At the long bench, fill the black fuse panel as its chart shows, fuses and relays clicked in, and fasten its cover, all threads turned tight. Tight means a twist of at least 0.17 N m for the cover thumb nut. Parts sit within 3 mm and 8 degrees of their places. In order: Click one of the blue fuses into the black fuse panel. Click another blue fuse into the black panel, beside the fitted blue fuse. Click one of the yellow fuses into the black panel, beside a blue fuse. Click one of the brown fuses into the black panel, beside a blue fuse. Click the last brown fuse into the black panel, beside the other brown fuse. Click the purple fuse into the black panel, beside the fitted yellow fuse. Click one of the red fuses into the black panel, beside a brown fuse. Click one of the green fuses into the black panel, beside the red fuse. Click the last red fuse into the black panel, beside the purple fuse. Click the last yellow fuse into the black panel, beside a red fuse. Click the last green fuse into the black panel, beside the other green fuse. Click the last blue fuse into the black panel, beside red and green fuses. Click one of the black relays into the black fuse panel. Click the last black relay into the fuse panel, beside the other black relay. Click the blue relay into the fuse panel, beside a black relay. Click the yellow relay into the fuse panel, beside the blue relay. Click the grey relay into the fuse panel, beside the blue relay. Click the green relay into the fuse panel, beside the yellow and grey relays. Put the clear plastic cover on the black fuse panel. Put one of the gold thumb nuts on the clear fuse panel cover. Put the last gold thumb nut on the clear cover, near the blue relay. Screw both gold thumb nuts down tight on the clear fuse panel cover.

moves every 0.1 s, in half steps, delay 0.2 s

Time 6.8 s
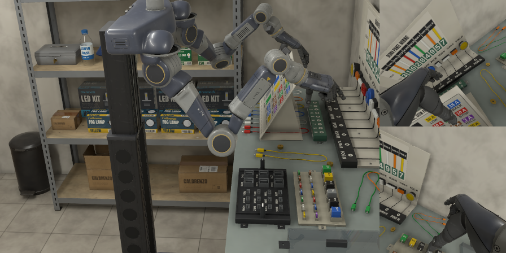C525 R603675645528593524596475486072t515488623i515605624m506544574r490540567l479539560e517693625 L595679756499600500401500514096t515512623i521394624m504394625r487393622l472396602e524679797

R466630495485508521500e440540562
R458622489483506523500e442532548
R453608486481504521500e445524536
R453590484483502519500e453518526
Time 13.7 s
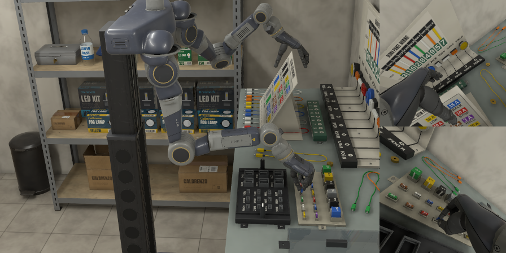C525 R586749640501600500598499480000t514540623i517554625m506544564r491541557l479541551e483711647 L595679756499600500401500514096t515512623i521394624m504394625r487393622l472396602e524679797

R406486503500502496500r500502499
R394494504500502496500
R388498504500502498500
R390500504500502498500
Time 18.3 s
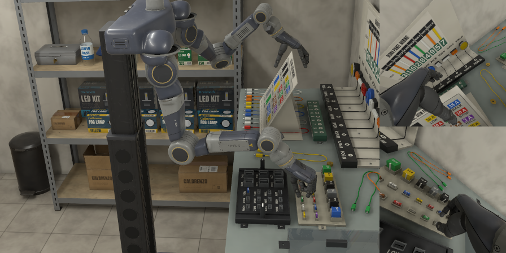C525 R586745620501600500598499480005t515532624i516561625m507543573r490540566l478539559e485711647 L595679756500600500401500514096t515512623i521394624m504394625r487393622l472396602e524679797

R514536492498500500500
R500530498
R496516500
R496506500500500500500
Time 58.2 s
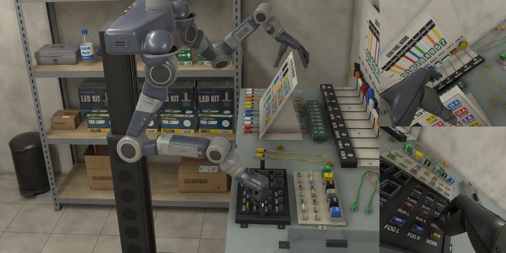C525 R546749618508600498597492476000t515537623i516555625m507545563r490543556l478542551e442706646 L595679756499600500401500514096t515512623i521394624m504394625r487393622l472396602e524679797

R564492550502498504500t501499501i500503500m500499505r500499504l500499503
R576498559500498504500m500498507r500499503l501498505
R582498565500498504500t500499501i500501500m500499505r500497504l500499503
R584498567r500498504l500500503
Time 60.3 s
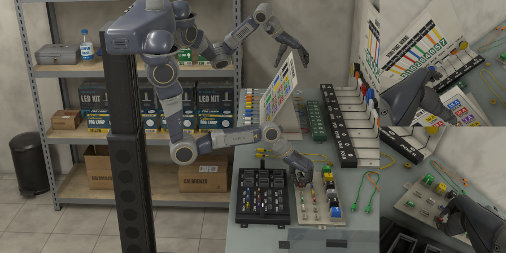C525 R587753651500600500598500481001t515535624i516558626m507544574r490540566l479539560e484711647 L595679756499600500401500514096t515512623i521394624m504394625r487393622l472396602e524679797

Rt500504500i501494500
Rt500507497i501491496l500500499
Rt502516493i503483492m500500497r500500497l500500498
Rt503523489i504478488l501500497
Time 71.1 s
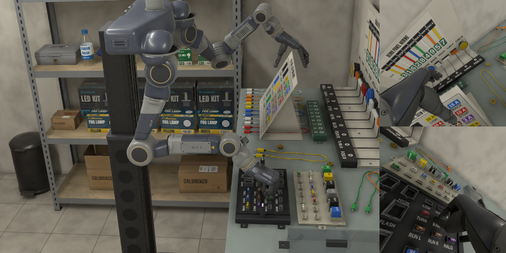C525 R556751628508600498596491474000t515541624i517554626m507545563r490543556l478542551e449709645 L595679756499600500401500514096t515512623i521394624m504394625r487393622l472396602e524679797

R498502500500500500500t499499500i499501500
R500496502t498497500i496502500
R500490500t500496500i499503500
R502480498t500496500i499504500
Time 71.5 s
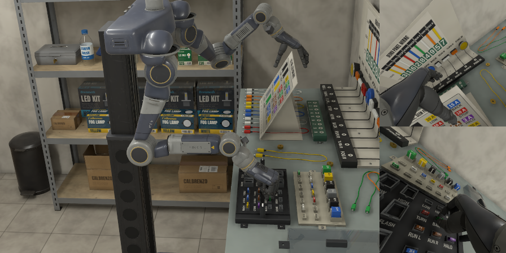C525 R556751628508600498596492473000t516541624i520555626m507545563r490543556l478542551e449709645 L595679756500600500401500514096t515512623i521394624m504394625r487393622l472396602e524679797

R506474498t500494500i498505500m500499505r500498503l500498504
R526476497502498502500t500496500m500499504r500498506l500499503
R552482498502496504500m500499507r500499504l501498506
R576492497500496506500m500500504r500499502
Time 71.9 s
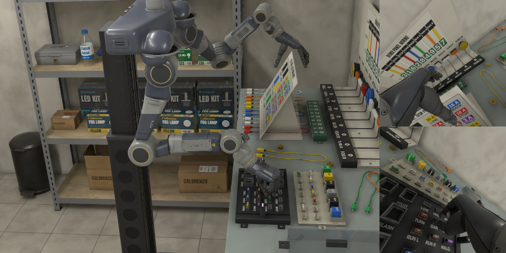C525 R557747628508600498596492474002t514535624i517560626m507545564r490543557l478541551e451709645 L595679756500600500401500514096t515512623i521394624m504394625r487393622l472396602e524679797

R592498497500496504500i500500499m499501504r500500502l500500503
R600498497500496504500m500500502l500500502
R598498497500496504500m500500502r500500502l500500502
R586506497500496502500m500500502r500500502e596486507
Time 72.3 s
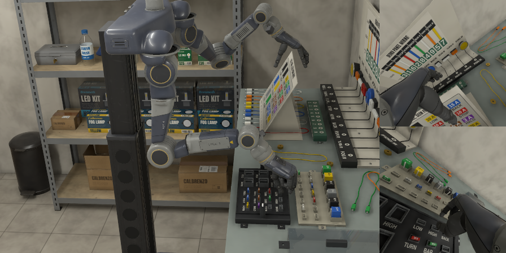C525 R573745628505600499597495476005t515533624i516562626m507544570r490541561l479539557e469712645 L595679756500600500401500514096t515512623i521394624m504394625r487393622l472396602e524679797

R570516498502496502500m500500502r500500502
R542528499502496502500r500500502
R516536497500498502500
R500530500m500499501r500499501
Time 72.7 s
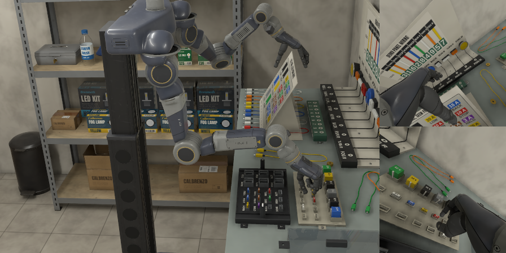C525 R592747628501600500598499479006t515533624i516562625m506544573r490541564l478539559e490709646 L595679756500600500401500514096t515512623i521394624m504394625r487393622l472396602e524679797

R498516500
Rr500500501
hold
R498500498
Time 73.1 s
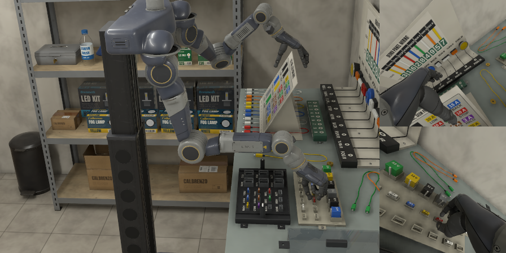C525 R595753627500600500598500480005t515533624i516562625m507544574r490540565l478539559e492709646 L595679756500600500401500514096t515512623i521394624m504394625r487393622l472396602e524679797

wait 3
R496498500t500505500i500497500
hold
Ri500496500
Rt500504500i500496500
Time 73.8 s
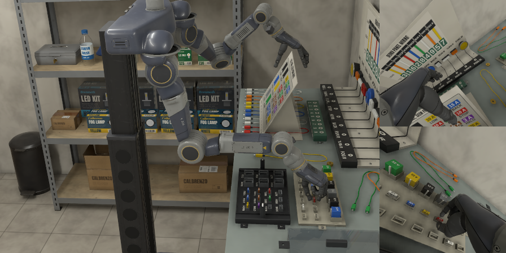C525 R594753627500600500598500480004t515533624i516561625m507543574r490540566l478539559e492709646 L595679756500600500401500514096t515512623i521394624m504394625r487393622l472396602e524679797

Rt500504500i500496500
Rt500504500i500496500
Rt501500500i500499500
Rt501508497i501492497m500500499r500500499
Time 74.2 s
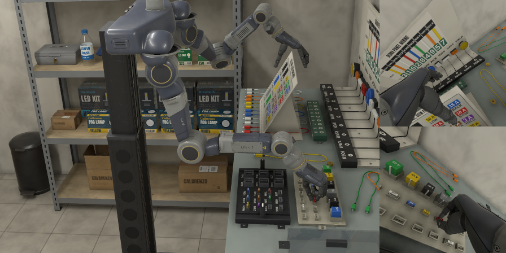C525 R594753627500600500598500480000t515539624i516557625m507543574r490540566l478539559e492709646 L595679756500600500401500514096t515512623i521394624m504394625r487393622l472396602e524679797

Rt502516493i503484493m500500497r500500497l500500498
Rt502522490i504479490l501500497
Rm500500497r500500497
Rm500500497r500500497l501501498
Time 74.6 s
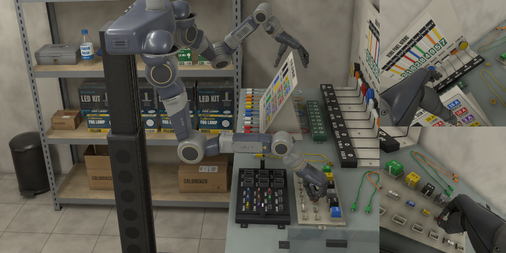C525 R594753627500600500598500480000t515540624i516555625m507543574r490540566l478539559e492709646 L595679756500600500401500514096t515512623i521394624m504394625r487393622l472396602e524679797

Rm500500497l501500498
Rm500500497r500500497l500500498
hold
Rm500500497r500500497l500500498
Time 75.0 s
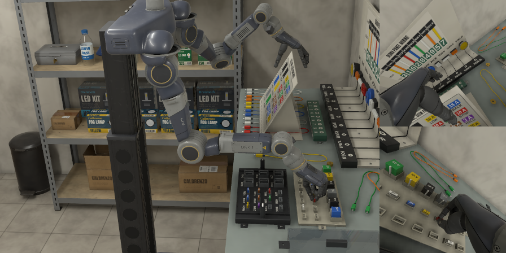C525 R594753627500600500598500480000t515541624i517555625m507543569r490540561l479540555e492709646 L595679756500600500401500514096t515512623i521394624m504394625r487393622l472396602e524679797

R498496500
R498488500m500500497r500501497l500501498
R496476498
R496462498500500498500
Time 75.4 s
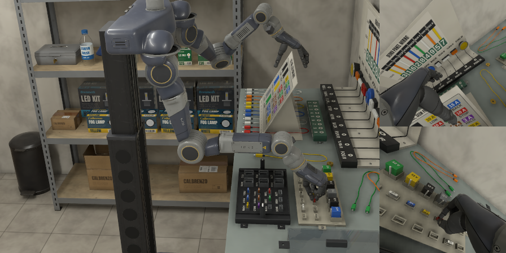C525 R594753627500600500598500480000t515541623i517555625m507544566r491540558l479540553e492709646 L595679756499600500401500514096t515512623i521394624m504394625r487393622l472396602e524679797

R482458495500502496500t503520492m500501498r499501499l500501499
R456462490500502496500
R429476482500502498500
R413488475500502498500t504520491r500502499
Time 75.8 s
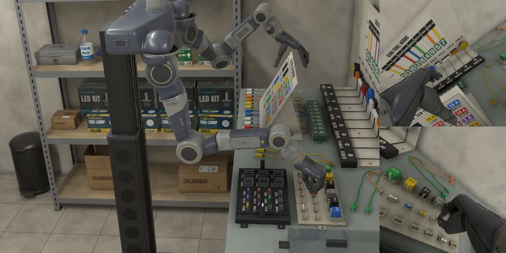C525 R593746627502600500598498480000t514541623i517555625m507544564r490541557l478541552e491709646 L595679756499600500401500514096t515512623i521394624m504394625r487393622l472396602e524679797

R405498473500502496500
R403500473
R407500475500502498500
R417500477498502498500
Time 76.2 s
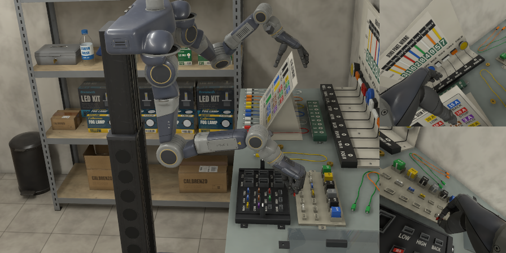C525 R576743623505600499597495478000t515541624i517555625m507545563r490543556l478542551e474712645 L595679756499600500401500514096t515512623i521394624m504394625r487393622l472396602e524679797

R433508480498502498500
R454520488500500498500
R472524493502500498500
R488518496
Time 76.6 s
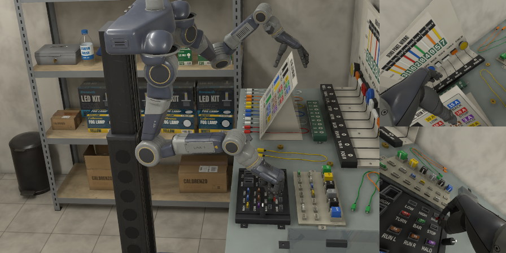C525 R557744617507600498597493477000t515541623i517555625m507545563r490543556l478542551e457711646 L595679756500600500401500514096t515512623i521394624m504394625r487393622l472396602e524679797

R496512498
hold
R498500500
hold
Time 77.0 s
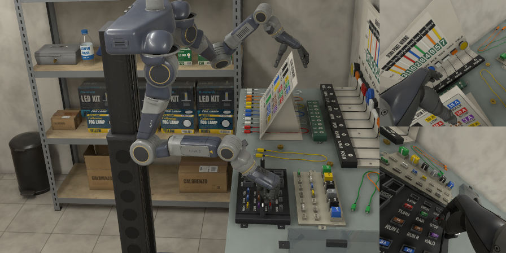C525 R555748617507600499597493477000t515541623i517555625m507545563r490543556l478542551e453710647 L595679756499600500401500514096t515512623i521394624m504394625r487393622l472396602e524679797

hold
R498500500500504500500
R496502498500506500500
R496506500
R496508500
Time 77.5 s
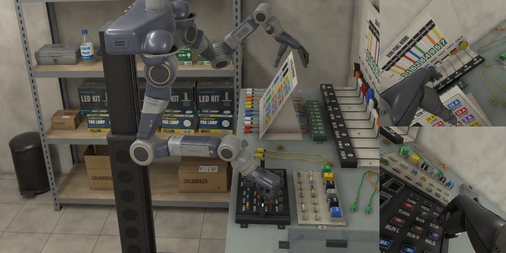C525 R555748617507600499597493476000t515541623i517555625m507545563r490543556l478542551e452710647 L595679756500600500401500514096t515512623i521394624m504394625r487393622l472396602e524679797

R496510498
R494514498
R494518498
R494520498t504519492
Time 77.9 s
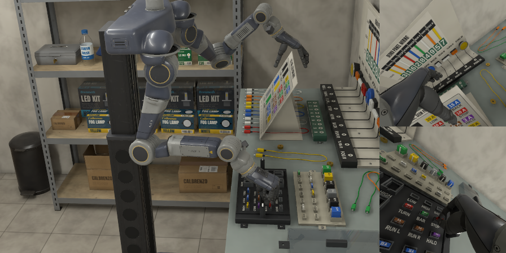C525 R555749617508600499596492474000t515541623i517555625m507545563r490543556l478542551e452709647 L595679756500600500401500514096t515512623i521394624m504394625r487393622l472396602e524679797

R494518498
R494516498500500502500
hold
hold
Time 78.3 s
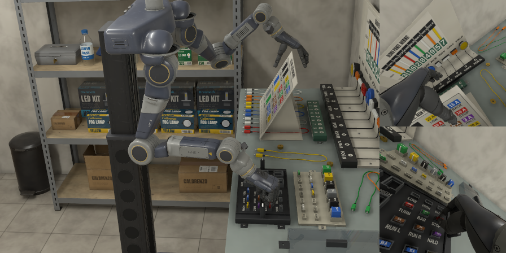C525 R555750617508600498596491474000t515542623i517555625m507545563r490543556l478542551e451709647 L594679757500600500401500514096t515512623i521394624m504394625r487393622l472396602e524679797

R496506498t503514494i502484493
R498502498500500500500t501505498i500494498
R498496498t500499500i500501500
R498490498t500498500i500502500
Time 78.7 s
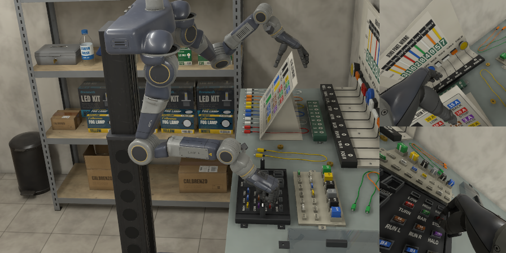C525 R555751617508600498596492474000t515542623i516555625m507545563r490543556l478542551e451709647 L595679756500600500401500514096t515512623i521394624m504394625r487393622l472396602e524679797

R500482500t500497500i500503500
R504474502t500497500i500503500
R522476511500498502500t500496500i500502500m500500502r500499501l500499501
R543482523t501496500i500502500m500497504r500499502l500499504
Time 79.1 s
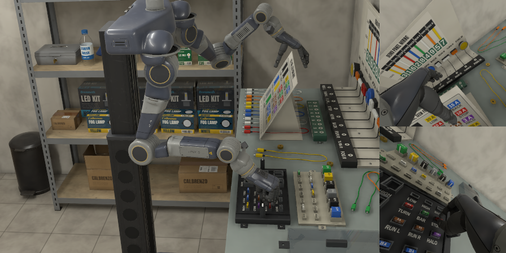C525 R555750617508600498596492474000t515539624i516557625m507545563r490543556l478542551e451709647 L595679756499600500401499514096t515512623i521394624m504394625r487393622l472396602e524679797

R563490534502498504500t500496500m500499507r500498506l500499503
R577496541502496504500t500497501m500500504r500499504l501498506
R586498543500496504500m500500503r500498507l500500503
R586498545500498504500i499501501m500500502r500499505l500500503
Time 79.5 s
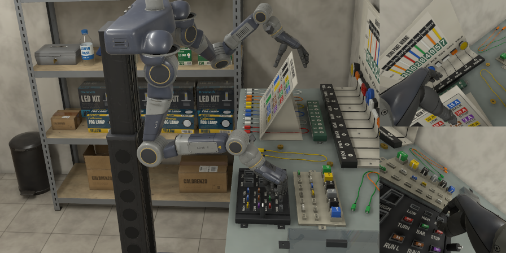C525 R563745622506600499597494476002t515534624i516560625m507542567r490542558l478540554e461711646 L595679756500600500401500514096t515512623i521394624m504394625r487393622l472396602e524679797

R586498545500498502500i499501500r500499504l500500502
R582500543500496502500m500500502r500500502l501499502
R571508540500496502500m499500502l501500501
R559518532500498502500m499500502l501500501
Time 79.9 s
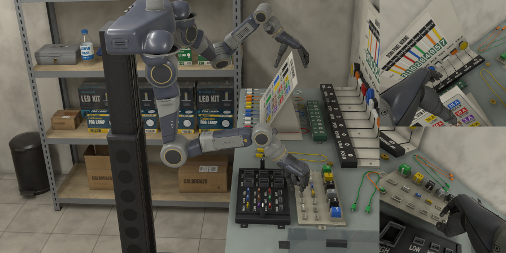C525 R583745631503600499597497478005t515532625i516562626m507543570r490540565l478540558e479711645 L595679756500600500401500514096t515512623i521394624m504394625r487393622l472396602e524679797

R535530517502498502500m500500502
R512534506502498502500m500500502
R500526500m500501502
R496514498
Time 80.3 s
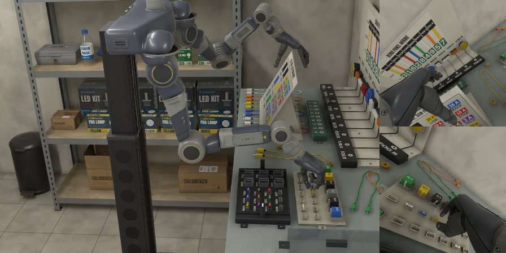C525 R595748638501600499598499480005t515532625i515562625m506543572r490540566l479539559e492709646 L595679756500600500401500514096t515512623i521394624m504394625r487393622l472396602e524679797

R496506498
hold
hold
Rt500506500i500496500
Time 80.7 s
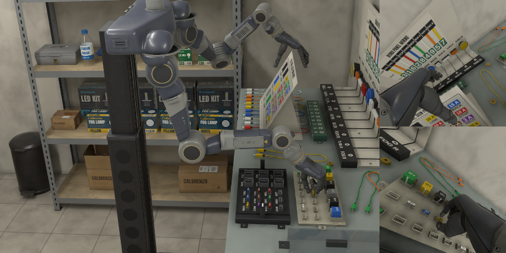C525 R596753639500600500598500480006t515532625i515562625m506544574r490540566l479539559e492709646 L595679756500600500401500514096t515512623i521394624m504394625r487393622l472396602e524679797

hold
R498498498
Rt500505500i500496500
Rt500505500i500496500
Rt500505500i500496500
